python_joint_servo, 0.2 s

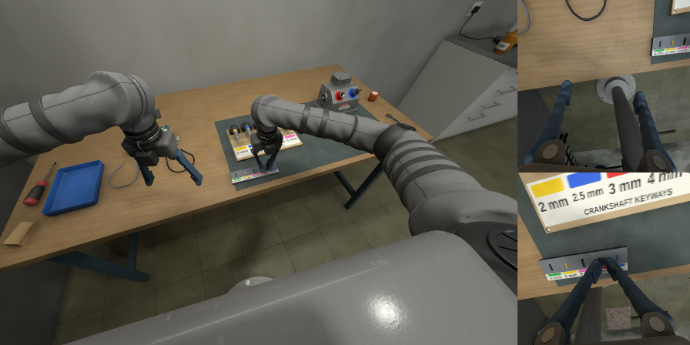R joints 64 36 -73 101 109 -116 97, 515 -158 33, 0 0 -100, 3 -100 0, 10. L joints 87 40 -83 118 129 -117 103, 440 135 161, 0 0 -100, -25 -97 0, 124. Camera 91 -19 596, 58 -15 -80, -26 -97 0
right.servo_j([1.117, 0.631, -1.271, 1.757, 1.895, -2.028, 1.699])
right.gripper.move(0.010)
left.servo_j([1.510, 0.698, -1.451, 2.061, 2.254, -2.046, 1.798])
left.gripper.move(0.124)

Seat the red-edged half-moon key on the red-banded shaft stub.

right.servo_j([1.128, 0.590, -1.269, 1.690, 1.889, -2.028, 1.671])
